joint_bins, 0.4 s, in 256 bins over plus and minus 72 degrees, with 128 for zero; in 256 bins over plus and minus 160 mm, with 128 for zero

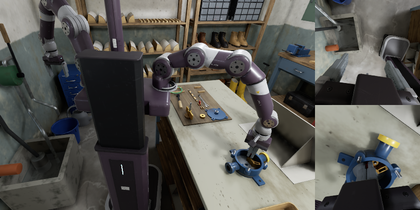R joints 112 64 15 69 0 33 -78, -123 -636 61, 0 0 -100, -55 -83 0, 5. L joints 60 15 23 105 0 37 -60, 238 497 263, 0 0 -100, 0 -100 0, 94. Torso joints 801. Base. Camera -704 -206 716, 82 6 -56, 8 -100 2

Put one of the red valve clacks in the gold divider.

128 129 128 127 128 128 128 0 128 128 128 128 128 128 128 255 128 128 128 128
